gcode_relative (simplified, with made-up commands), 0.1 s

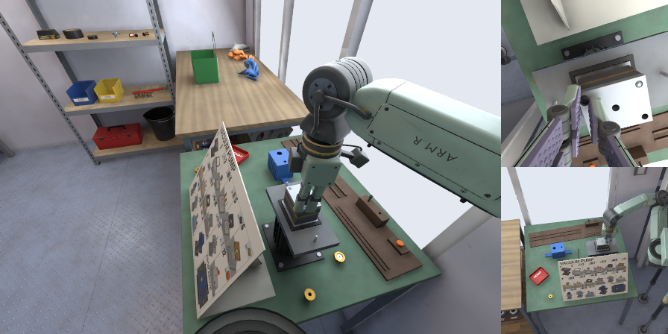R 519 -116 231, 0 0 -100, 100 -3 0, 8. Base. Head 0 42. Camera 240 0 585, 74 0 -67, 0 -100 0

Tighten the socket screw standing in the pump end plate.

G91 G1 X-1.2 Y-0.1 Z0.0 A0.0 B0.0 C-10.0 S0.1
